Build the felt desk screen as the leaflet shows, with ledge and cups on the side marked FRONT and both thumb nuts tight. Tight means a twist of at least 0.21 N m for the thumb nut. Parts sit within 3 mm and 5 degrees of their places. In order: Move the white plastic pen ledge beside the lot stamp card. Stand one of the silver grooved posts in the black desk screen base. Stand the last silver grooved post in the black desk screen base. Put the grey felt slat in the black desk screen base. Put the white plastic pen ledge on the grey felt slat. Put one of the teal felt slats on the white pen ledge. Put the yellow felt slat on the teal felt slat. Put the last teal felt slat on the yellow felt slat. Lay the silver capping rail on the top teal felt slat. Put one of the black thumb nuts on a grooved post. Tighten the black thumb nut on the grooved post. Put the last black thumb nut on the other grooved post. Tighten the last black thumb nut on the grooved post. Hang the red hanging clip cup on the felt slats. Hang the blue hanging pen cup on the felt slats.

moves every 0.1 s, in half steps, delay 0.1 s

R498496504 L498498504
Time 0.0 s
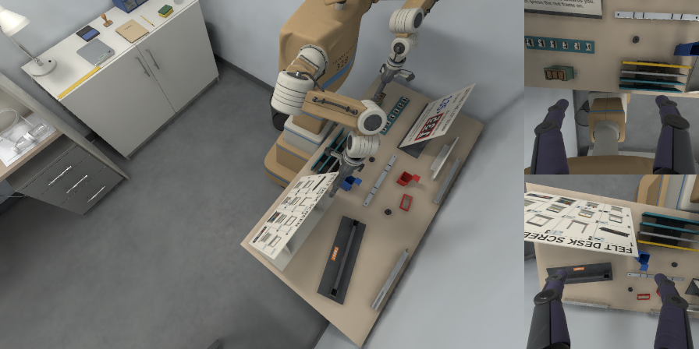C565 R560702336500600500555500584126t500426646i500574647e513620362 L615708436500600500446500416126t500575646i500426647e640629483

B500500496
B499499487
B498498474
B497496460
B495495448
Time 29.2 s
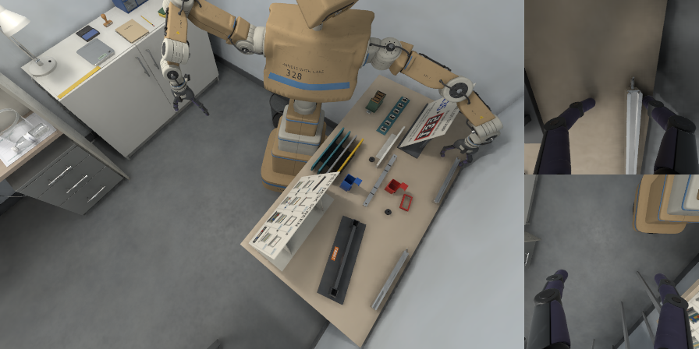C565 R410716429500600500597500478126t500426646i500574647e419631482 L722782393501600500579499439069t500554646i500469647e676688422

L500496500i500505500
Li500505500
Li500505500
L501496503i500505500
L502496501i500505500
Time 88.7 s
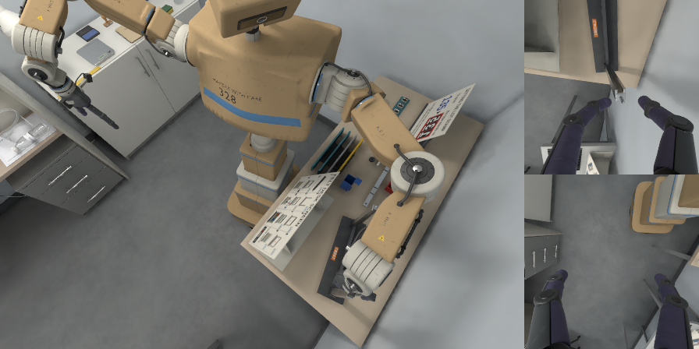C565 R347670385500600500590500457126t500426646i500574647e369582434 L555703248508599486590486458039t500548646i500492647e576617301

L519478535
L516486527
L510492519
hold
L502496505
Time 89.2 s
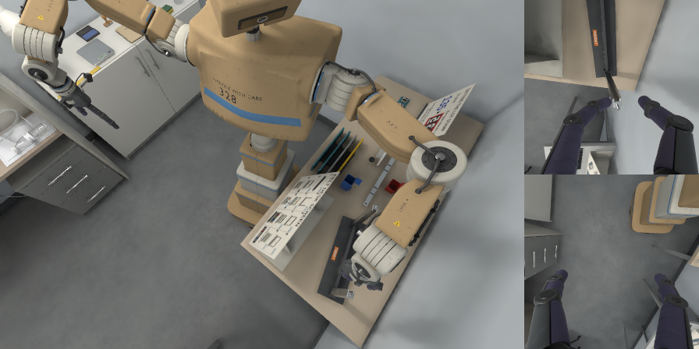C565 R347670385500600500590500457126t500426646i500574647e369582434 L558700254508599486590486458039t500548646i500492647e583616304

hold
hold
B500500501
B502498511
B504495528
B505493541
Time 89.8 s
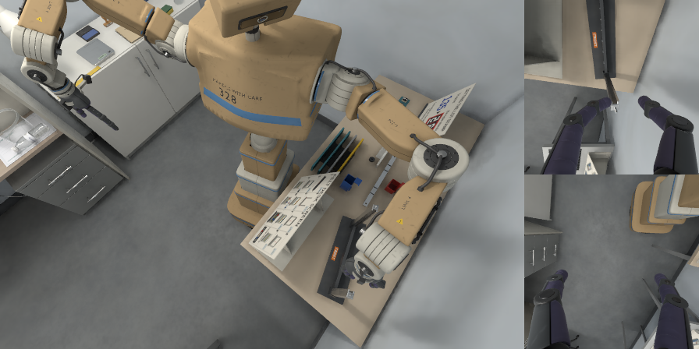C565 R346669379500600500592500460126t500426646i500574647e367582429 L563700256509599486591486461039t500548646i500492647e585616307

B505493542
B503495531
B501498516
B501499512
B501499522
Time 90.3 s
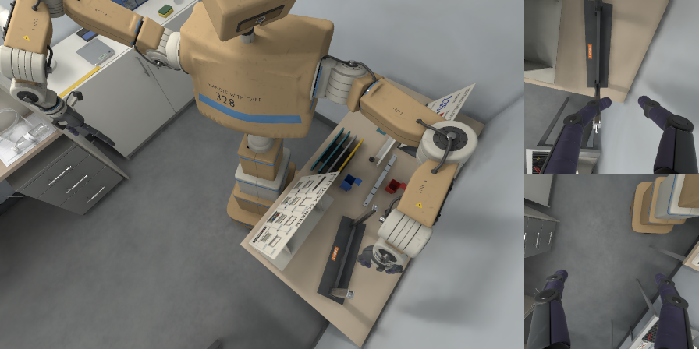C565 R347670365500600500595500470126t500426646i500574647e362582416 L575700264510599487595486470039t500548646i500492647e592616317

B500498535
B500498548
B501498559
B501497566
B501497573
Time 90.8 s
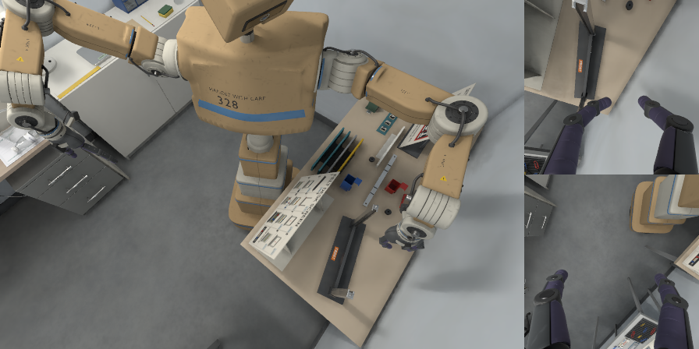C565 R355670339500600500599500488126t500426646i500574647e361582392 L598700282512599490598486489039t500548646i500492647e605616338

B501497574
B501497576
B501497573
B501497565
B501497556
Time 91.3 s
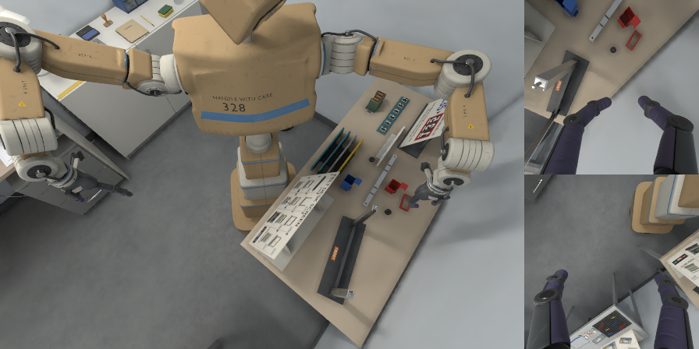C565 R373670309500600501599500512126t500426646i500574647e365582365 L622700313514599493598487513039t500548646i500492647e615616366

B500498546
B500499532
B500499518
hold
hold
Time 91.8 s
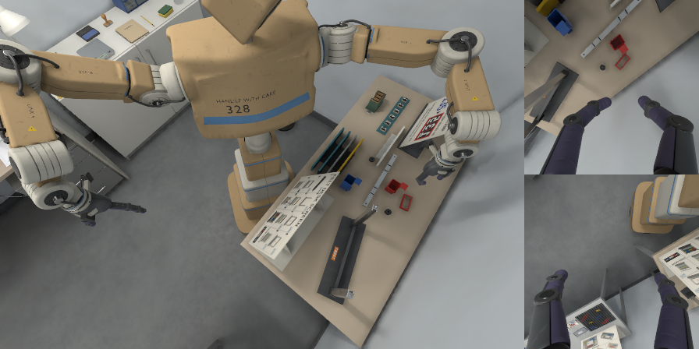C565 R385670296500600500597500525126t500426646i500574647e371582348 L632700331515599495596487525039t500548646i500492647e618616385

hold
hold
hold
Li500495500
Li500484500
Lt500504500i500482500
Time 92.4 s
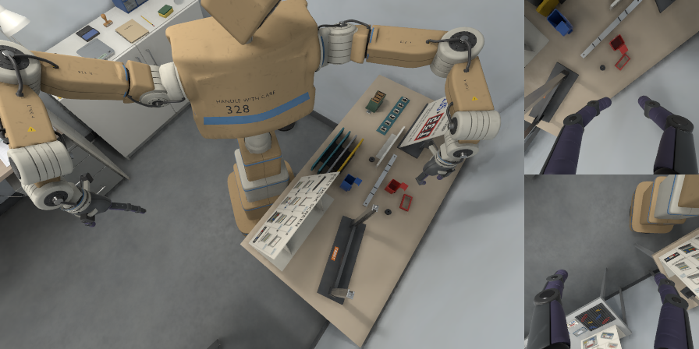C565 R385670296500600500597500525126t500426646i500574647e371582347 L632700330515599495596486525041t500548646i500490647e618616385

Lt500515500i500469500
Lt500526500i500465500
Lt500519500i500460500
Lt500512500i500468500
Lt500504499
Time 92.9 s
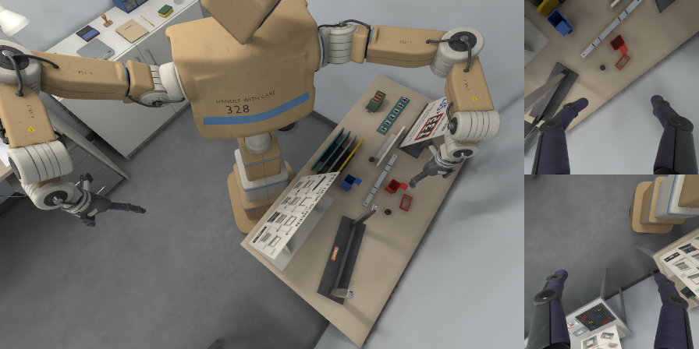C565 R385670296500600500597500525126t500426646i500574647e371582347 L632700330515599495596486525104t500571647i500450648e618616385

Lt500501500i500488499
Lt500501500i500493499
Li500498499
L494506513500504500500t500487500i500511500
L484518528499510503500t500487500i500511500
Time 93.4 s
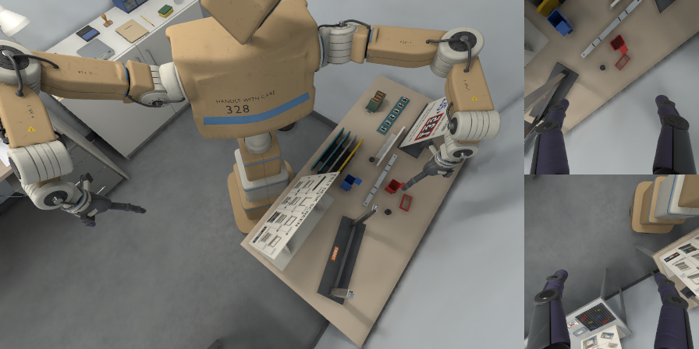C565 R385670296500600500597500525126t500426646i500574647e371582347 L632700330515599495596486525126t500575646i500427647e618616385

L471536549499518505500i500510499
L461550564497524506500t500493499i500509499
L454560577497528506500t500494499i500510499
L453560578498530508500t500494500i500512500
L451562579496532509500t500494500i500512500
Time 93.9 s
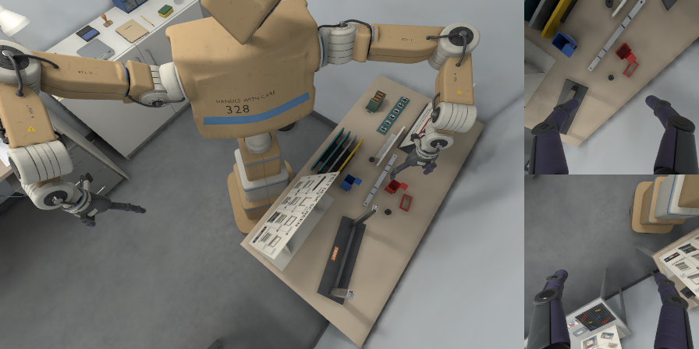C565 R385670296500600500597500525126t500426646i500574647e371582347 L622713345510599491599491505095t500557646i500445646e624624402

L449564580496532509500t500493500i500513500
L451562579498530508500t500493500i500512500
L451564579498530508500t500492500i500512500
L453564578495530507500t500492500i500512500
L452564581492532507500t500492500i500512500
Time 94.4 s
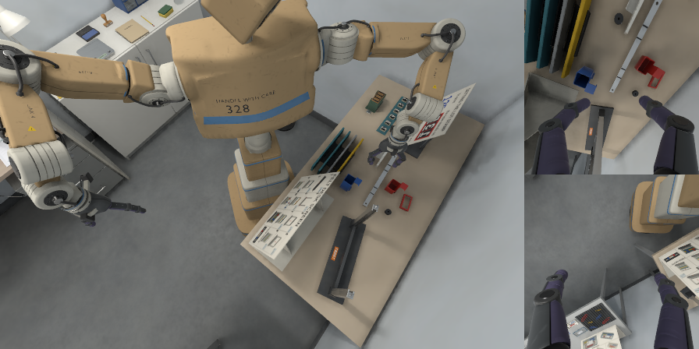C565 R385670296500600500597500525126t500426646i500574647e371582347 L609731366500599487597497477067t500547646i500463647e625632419

L450562582492532507500t500492500i500512500
L451562579492530507500t500489500i500512500
L452564581491530508500t500488500i500505500
L454562577490530506500t500488500i500505500e494516513
L459556572491528505500t500488500i500503500e495524503
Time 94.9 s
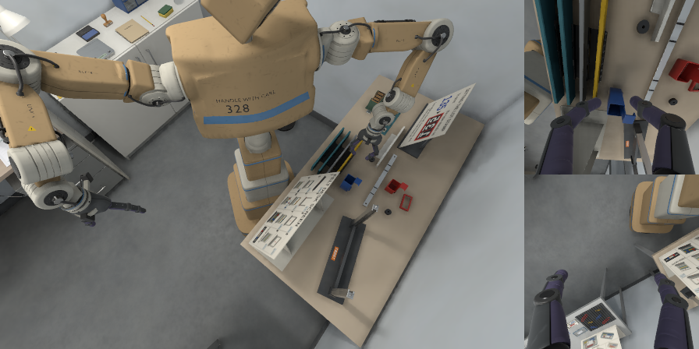C565 R385670296500600500597500525126t500426646i500574647e371582347 L595749387490598482587500450037t500532646i500478647e624636427

L464548562493524504500t500496499i500506498e496526498
L475534545495516503500t500486495i500524491e496524498
L484520528497510502500t500494498i500507498
L491508512t500483495i500519492
L496500505t500503503i500488505
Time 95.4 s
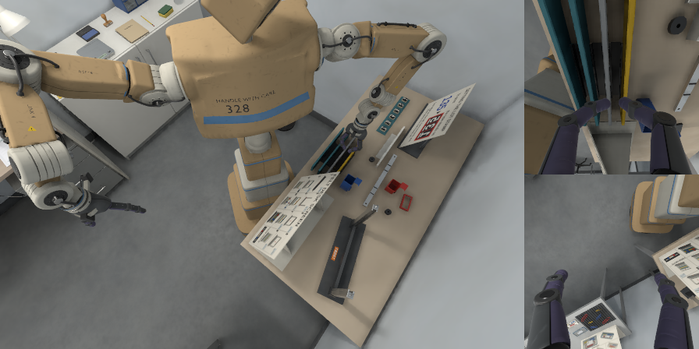C565 R385670296500600500597500525126t500426646i500574647e371582347 L588758399484597480577500437007t500517643i500493642e624641427

hold
hold
Li500493502
hold
hold
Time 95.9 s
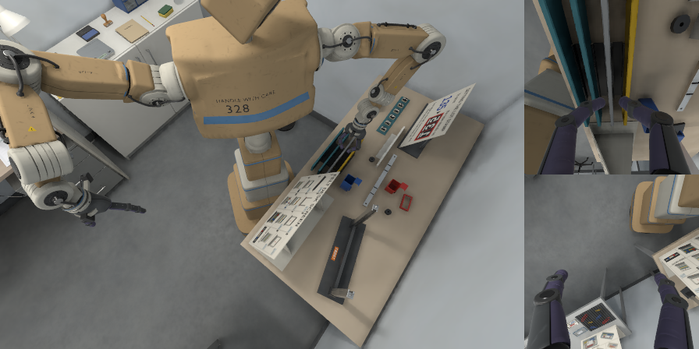C565 R385670296500600500597500525126t500426646i500574647e371582347 L588759399484597480577500436021t500520646i500482647e624641427

hold
L497520502
L495540503
L493546504
L495544503
L498540504e490536487
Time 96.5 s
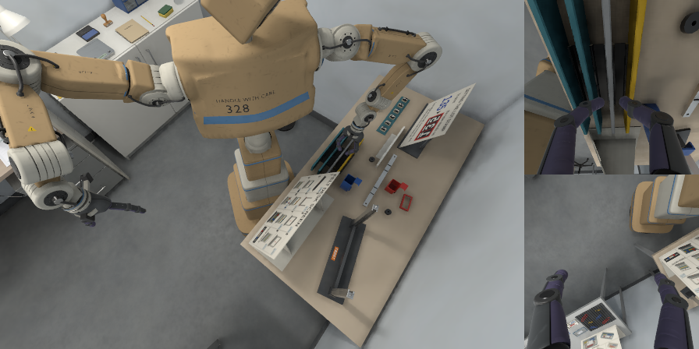C565 R385670296500600500597500525126t500426646i500574647e371582347 L587766399484597480577500436022t500520646i500481647e623648422

L499536503e490532494
L499528503e491526492
L498518501
L498508501
Li500497501
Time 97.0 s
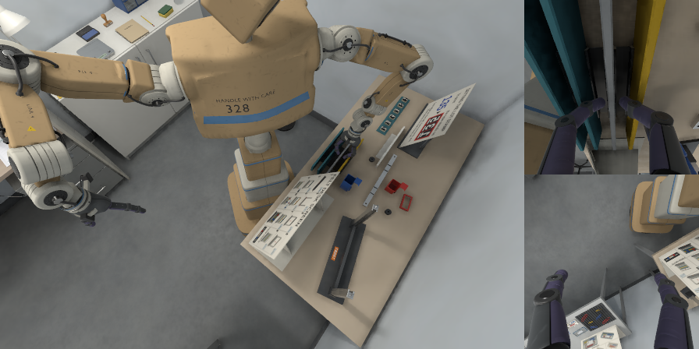C565 R385670296500600500597500525126t500426646i500574647e371582347 L587775399484597480577500436020t500520646i500484646e620655419

Li500496501
hold
Li500495501
hold
Li500494501
Li500494501
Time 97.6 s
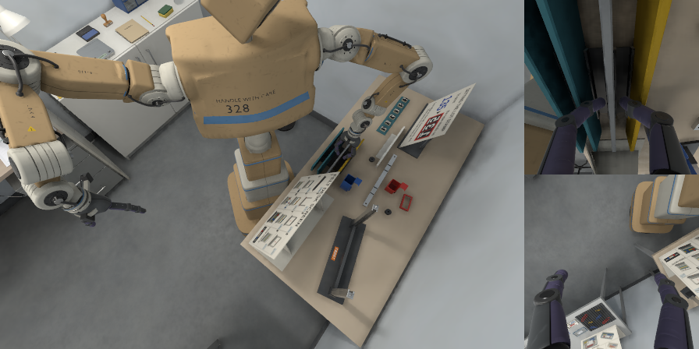C565 R385670296500600500597500525126t500426646i500574647e371582347 L587775399484597480577500436020t500520646i500483646e620655419

Li500494501
Li500494501
Li500494501
hold
L498500504i500494501
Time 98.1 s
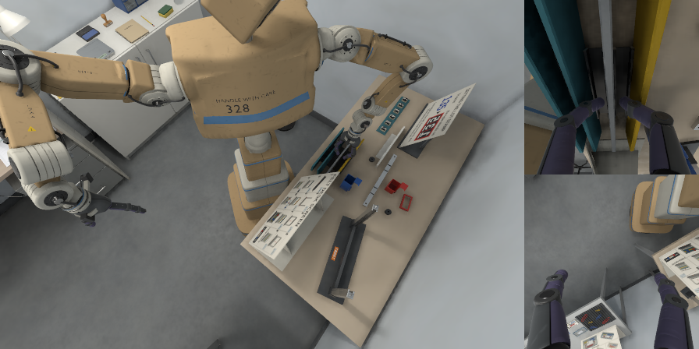C565 R385670296500600500597500525126t500426646i500574647e371582347 L587775399484597480577500436022t500520646i500482646e620655419

hold
hold
hold
hold
hold
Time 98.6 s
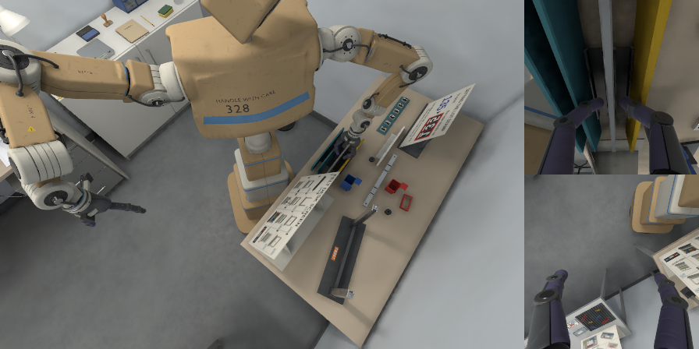C565 R385670296500600500597500525126t500426646i500574647e371582347 L587775399484597480577500437022t500520646i500481647e620655419

Lt500495500i500502501
Li500504500
Lt500495500i500505500
Lt500495500i500505500
Lt500495500i500505500
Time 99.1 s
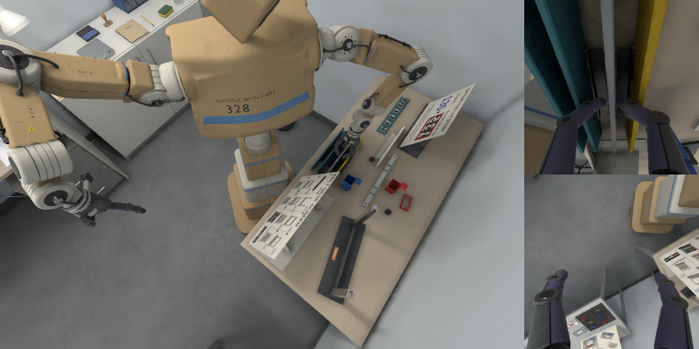C565 R385670296500600500597500525126t500426646i500574647e371582347 L587775399484597480577500436012t500515646i500486646e620656419

Lt500495500i500505500
Lt500495500i500505500
Lt500494497i500510496
Lt500484491i500524487
Lt500476485i500536476
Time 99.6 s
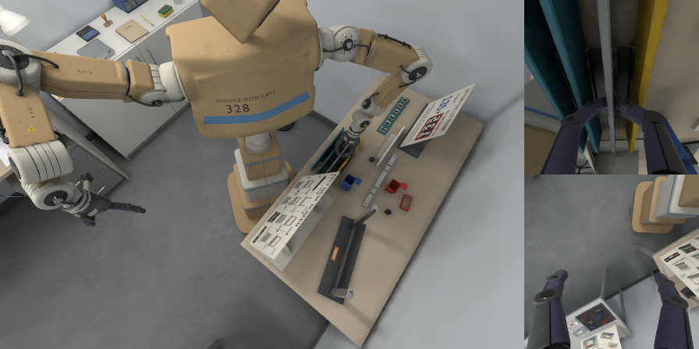C565 R385670296500600500597500525126t500426646i500574647e371582347 L587775399484597480577500436004t500510646i500489647e620656419

Lt500475485i500536475
Li500536476
hold
hold
L500478500
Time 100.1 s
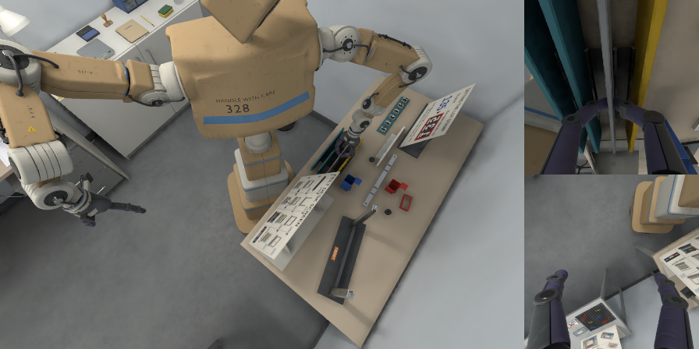C565 R385670296500600500597500525126t500426646i500574647e371582347 L587775399484597480577500436000t500508645i500491645e620656419

L501458497
L501446486
L501438469
L502430448
L504422431
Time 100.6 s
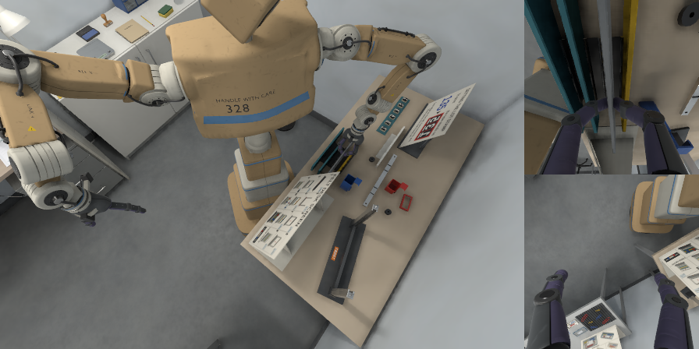C565 R385670296500600500597500525126t500426646i500574647e371582347 L587761393484597480577499437000t500508645i500491645e623645423

L504420424
L504420424
L503418422
L504420424
L504420424
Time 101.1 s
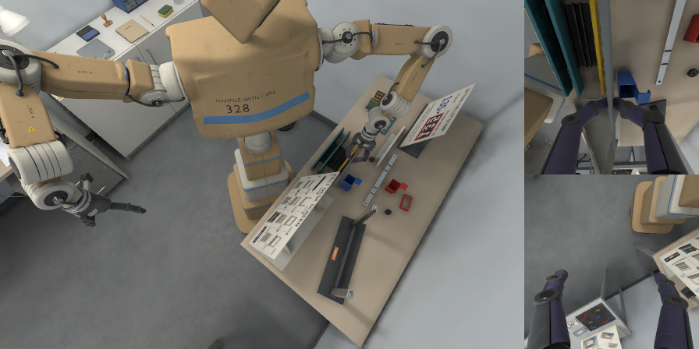C565 R385670296500600500597500525126t500426646i500574647e371582347 L589740372484597479577499437000t500508645i500491645e625637422

L505420421
L505418421
L503420422
L503418422
L504420424e497480435
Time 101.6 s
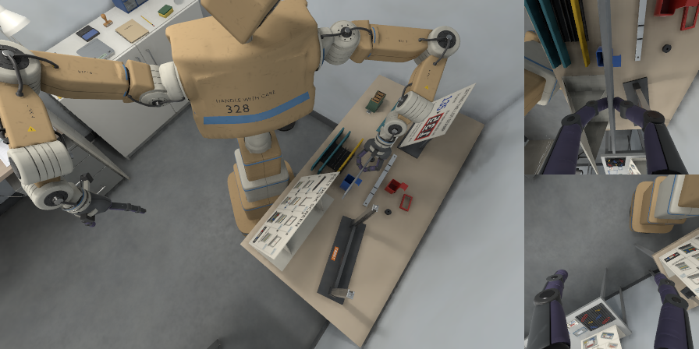C565 R385670296500600500597500525126t500426646i500574647e371582347 L591719351484597480577499437000t500508645i500492645e625635411

L503430434
L501446449
L500464468
L501478481
L500490493
